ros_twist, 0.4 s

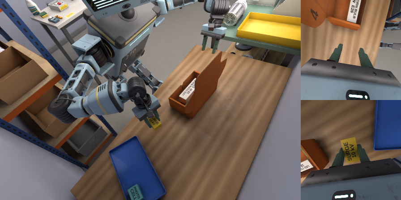R 500 -341 117, 20 -6 -98, -27 -96 0, 39. L 518 158 167, -1 -36 -93, -100 6 -1, 50. Base. Camera 828 -565 776, -50 38 -78, 77 60 -20

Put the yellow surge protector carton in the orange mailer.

right_twist: {linear: {x: 0.020, y: 0.259, z: 0.002}, angular: {x: 0.00, y: 0.00, z: 0.15}}
right_gripper: {position: 0.037}
left_twist: {linear: {x: 0.000, y: 0.000, z: 0.000}, angular: {x: 0.00, y: 0.00, z: 0.00}}
left_gripper: {position: 0.050}
cmd_vel: {linear: {x: 0.000, y: 0.000}, angular: {z: 0.000}}
